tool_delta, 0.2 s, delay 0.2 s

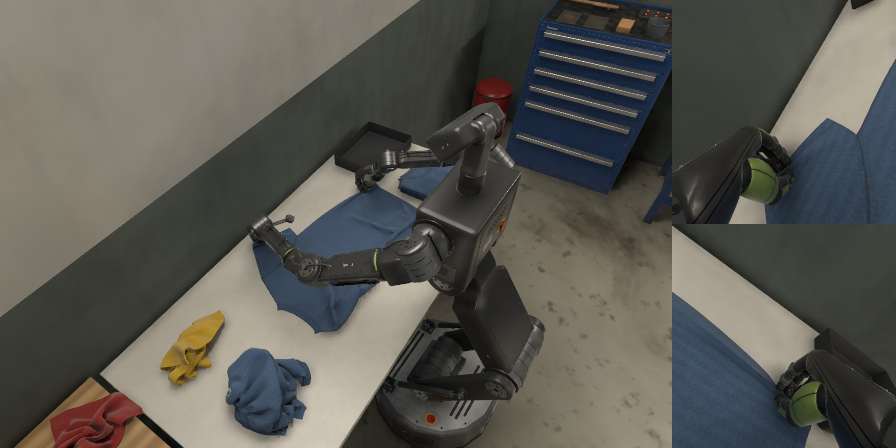R 45 1280 1392, 0 100 0, -73 -1 68, 3, tips 16 41 122, 21 58 124, 4 60 124, -13 56 122, -27 58 109. L -330 1280 1132, -1 100 0, 36 1 -93, 7, tips 16 -40 122, 21 -62 124, 4 -62 124, -12 -60 122, -28 -63 109. Base. Camera 1294, -4 73 69, 100 6 0

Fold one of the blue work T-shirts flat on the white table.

R500499502501500500497t501508498i500494498m500497499r500498500l500498500 L499502503499500500493t500493499i500505499m500503500r500502500l500503500 B500500500
